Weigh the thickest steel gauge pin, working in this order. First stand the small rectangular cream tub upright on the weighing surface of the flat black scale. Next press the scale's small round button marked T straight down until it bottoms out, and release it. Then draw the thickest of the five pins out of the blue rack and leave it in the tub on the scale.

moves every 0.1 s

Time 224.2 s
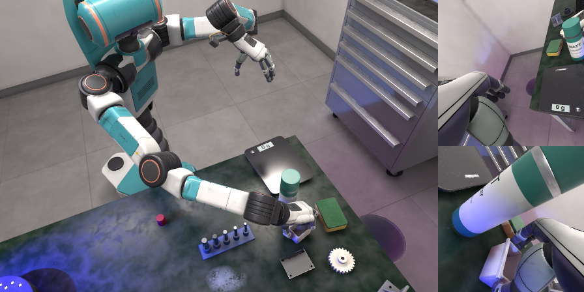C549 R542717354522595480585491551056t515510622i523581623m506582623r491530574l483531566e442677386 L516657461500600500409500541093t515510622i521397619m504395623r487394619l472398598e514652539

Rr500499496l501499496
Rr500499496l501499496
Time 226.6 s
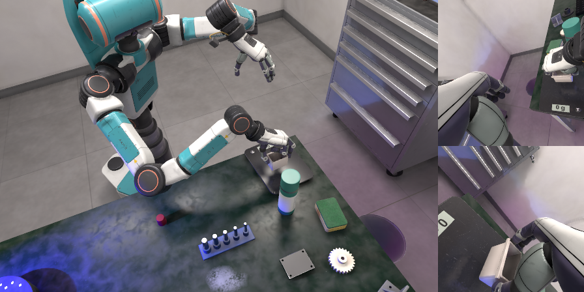C549 R534705413515595474596492527055t515510623i524580623m507582623r492529565l483531557e433692387 L516657461500600500409500541093t515510622i521397619m504395623r487394619l472398598e514652538

R512522513500502499500
R504519505
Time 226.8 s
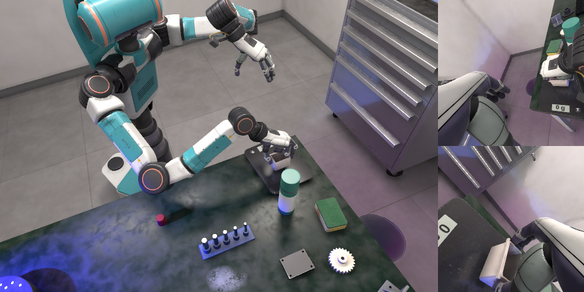C549 R535710415515595474596492526055t514510623i524580623m507582623r492529565l484531557e435694390 L516657461500600500409500541093t515510622i521397619m504395623r487394619l472398598e514652538

R500513502
R499506500
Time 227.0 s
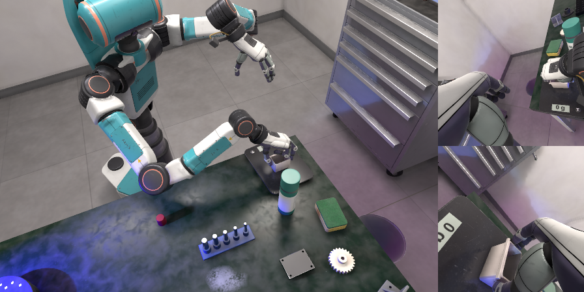C549 R535713416515595474596491526055t514510622i524580623m507582623r492529565l484531557e434696391 L516657461500600500409500541093t515510622i521397619m504395623r487394619l472398598e514652538

hold
hold
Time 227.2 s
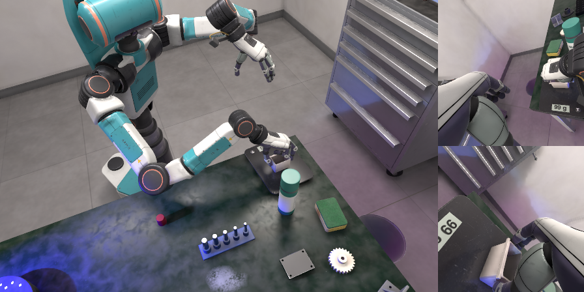C549 R535713416515595474596491526055t514510622i524580623m507582623r492529565l484531557e434696391 L516657461500600500409500541093t515510622i521397619m504395623r487394619l472398598e514652539

hold
hold
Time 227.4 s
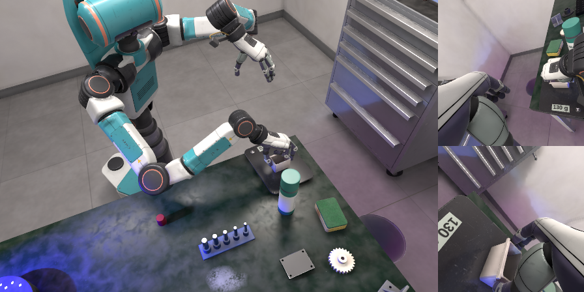C549 R535713416515595474596491526055t514510622i524580623m507582623r492529565l484531557e434696391 L516657461500600500409500541093t515510622i521397619m504395623r487394619l472398598e514652539

hold
R499501499
